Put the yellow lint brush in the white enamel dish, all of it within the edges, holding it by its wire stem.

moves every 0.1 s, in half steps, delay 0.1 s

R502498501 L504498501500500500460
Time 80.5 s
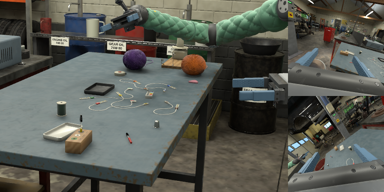C516 R472558694462507408416539537110e586583824 L553569513400507506506501600110e727556470

L495502504500500497460
L482506512499502494460
L467510519499502494460
L457516526499504492460
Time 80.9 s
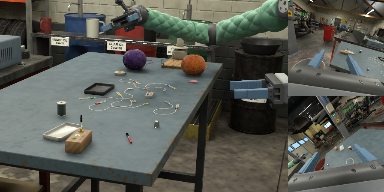C516 R472558694462507408416539537110e586583824 L550570514401510507507502600060e724557470

L449520530498504489475
R503496502 L443520533499504487500e419546497
L435522540498504486500e409544497
L426526546497504483500
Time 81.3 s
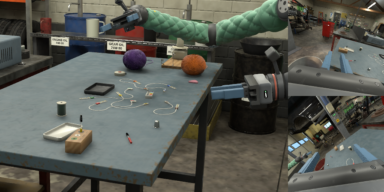C516 R472558694462507408416539537110e586583824 L538575520402517509510502600026e711566469

L416528551497506483500
L412532553498506482500
L412530553498506482500
L412528553495506482500
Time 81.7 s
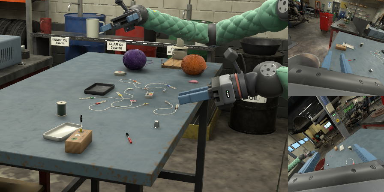C516 R472558694462507408416539537110e586583824 L519582531405530513514502599026e688573469

L413530554495506482500
L414530552497504481500
L413532551497504481500e382514532
L414532550497506481500e383510538
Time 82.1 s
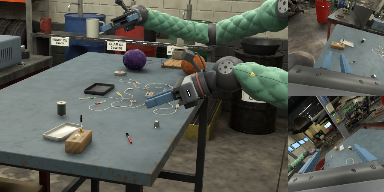C516 R472558694462507408416539537110e586583824 L500588542411543515518503598026e663576473

L418534548498506479500
L423530544498506482500
L433528536497506483500
L441526532497504483500
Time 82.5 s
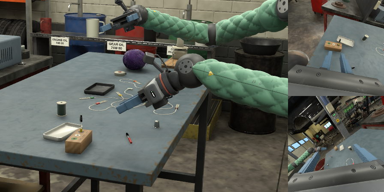C516 R472558694462507408416539537110e586583824 L482596552418555518523501597026e640576481

L453522526499504484500
L463520521499504487500
L472516512498502489500
L480512511499502492500
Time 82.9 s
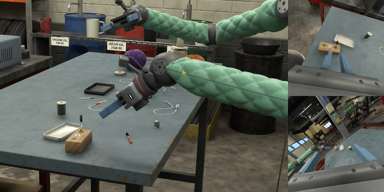C516 R472558694462507408416539537110e586583824 L472601557426564520526500596026e626574487

L488508506499502494500
hold
hold
hold
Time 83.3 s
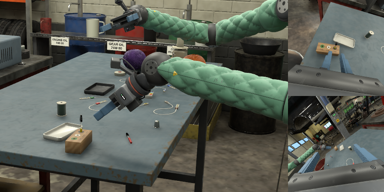C516 R472558694462507408416539537110e587583824 L469603558428566521527500596026e622574490

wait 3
L504496498
hold
L504496498
hold
hold
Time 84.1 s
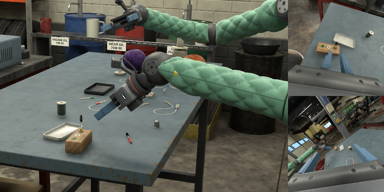C516 R472558694462507408416539537110e586583824 L470603558428566520527500596026e622573490

L489508502
L475520504
L465530508
L464532506
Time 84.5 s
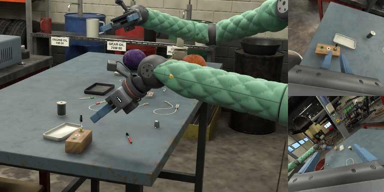C516 R472558694462507408416539537110e587583824 L466606559428566521527500596026e620574491

L468528507
L474522506
L483514503
L490508503
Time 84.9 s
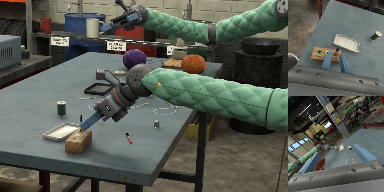C516 R472558694462507408416539537110e586583824 L459612560428566521527500596026e614577496

L497502500
hold
hold
L503496500500500500474
hold
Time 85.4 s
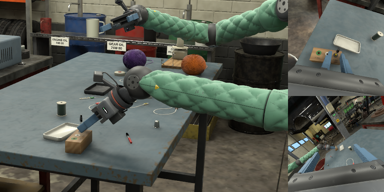C516 R472558694462507408416539537110e587583824 L458613560428566521527500596026e613578497

hold
hold
hold
L503498500
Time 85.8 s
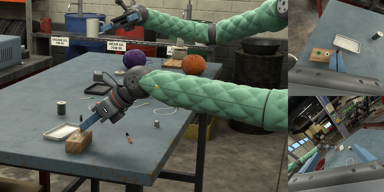C516 R472558694462507408416539537110e587583824 L458613561428566521527500596001e613577497

hold
hold
L503486500
L503472500
L501456498
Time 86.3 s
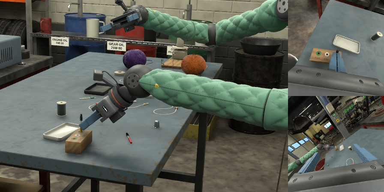C516 R472558694462507408416539537110e586583824 L458611561428566521527500596001e613577497

L503450500502498501500
L503450500511490498500
L503460500525478493500
L503476500541462487500
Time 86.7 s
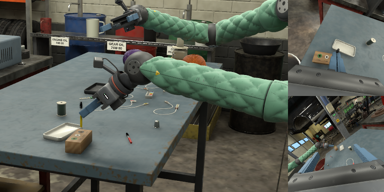C516 R472558694462507408416539537110e587583824 L458602561428566520522494597001e612574496

L503492500555450485500
L501498498567438481500
L501498498575430480500
L503498500578428479500
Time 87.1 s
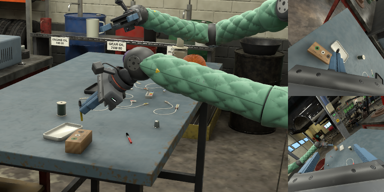C516 R472558694462507408416539537110e586583824 L458600560428566520482454587001e612580499

L504498501580426476500
L503498500579426477500
L502498501580424476500
L501498498579426477500
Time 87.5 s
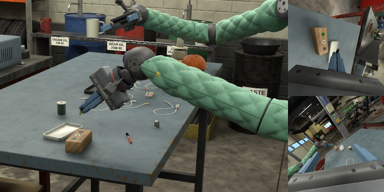C516 R472558694462507408416539537110e586583824 L458601561428566521438425526001e612592505

L501496498579426477500
L504498498579424477500
L503498500581424479500
L503498500582424477500
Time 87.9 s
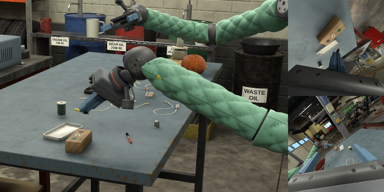C516 R472558694462507408416539537110e586583824 L458600560428566520434445448001e612603513

L503498500579426477500
L502498501579426477500
L502498501579426477500
L501496498571434479500
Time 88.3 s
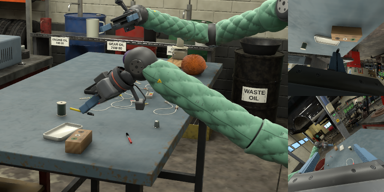C516 R472558694462507408416539537110e586583824 L458600561428566521471499404001e610615525

L500498500560440481500
L493500507529450486500
L484500516499460487500
L473500528484466489500
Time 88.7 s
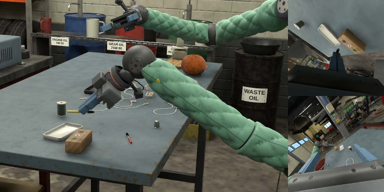C516 R472558694462507408416539537110e586583824 L457601562429569514513532406001e607622538

L466504538479468488500
L461516546480468486500
L453522553480468486500
L458534549482470487500
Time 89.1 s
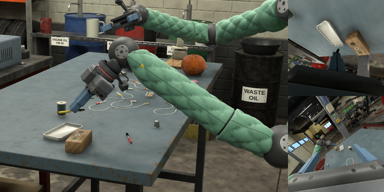C516 R472558694462507408416539537110e586583824 L449604570436576488538517409001e596617547

L469540541484472489500
L482544526487476491500
L491542513489480492500
L499532502492486494500
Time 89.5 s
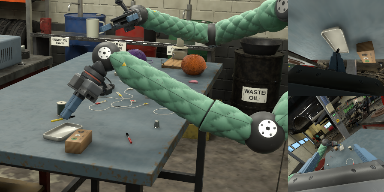C516 R472558694462507408416539537110e586582824 L442613577446578468555504417001e586611560

R504496498 L500520503495492497500
L503510500
hold
hold
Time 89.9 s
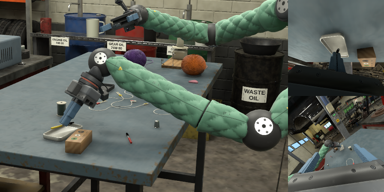C516 R472558694462507408416539537110e586582824 L442617578450578463560500420001e585611563

hold
L504504498
L505512496
R504498501 L505518496
L504514498
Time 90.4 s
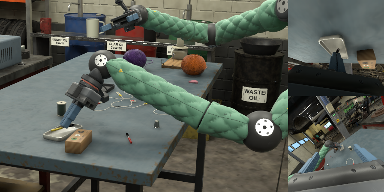C516 R472558694462507408416539537110e586582824 L442619577450578463560500420001e585612563

L503510500
L503506500
hold
hold
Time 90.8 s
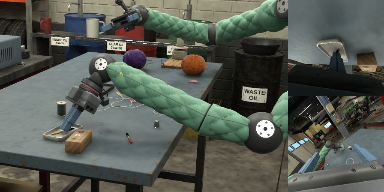C516 R472558694462507408416539537110e587582824 L442622577450578463560500420001e586613563

L501498498500498500515
hold
L503498500500500500500
hold
R504496498
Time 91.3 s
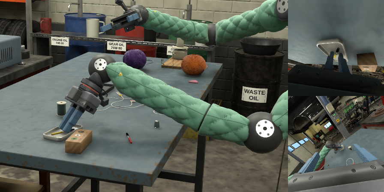C516 R472558694462507408416539537110e587582824 L442622577450578463560500420016e586613564

L506484499
L506470502500500500524
L509456504
L514448508
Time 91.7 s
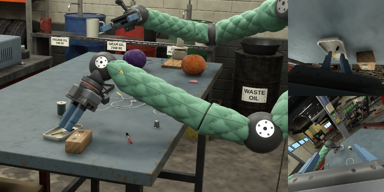C516 R472558694462507408416539537110e586582824 L442619578450578463560500420036e586612563

L519440511
L524438514
L526442516e490484498
L524448514
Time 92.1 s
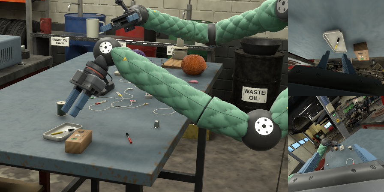C516 R472558694462507408416539537110e586582824 L446608580450578463560500420040e585611563

L521456512
L516468511
L513476506
L511482505
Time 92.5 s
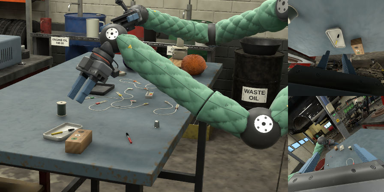C516 R472558694462507408416539537110e586582824 L450599583450578463560500420040e584609562

L506490502
hold
hold
hold
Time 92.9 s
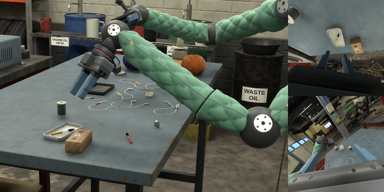C516 R472558694462507408416539537110e586582824 L451597584450578463560500420040e584609562

hold
hold
hold
hold
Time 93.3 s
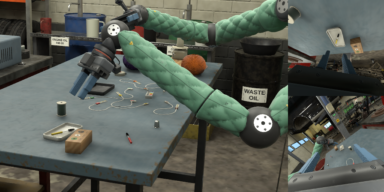C516 R472558694462507408416539537110e586582824 L451597584450578463560500420040e584609562

hold
hold
hold
hold
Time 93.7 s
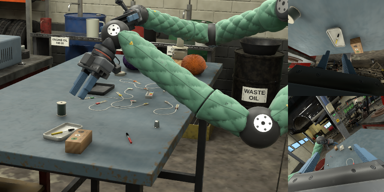C516 R472558694462507408416539537110e586582824 L451597584450578463560500420040e584609562

done
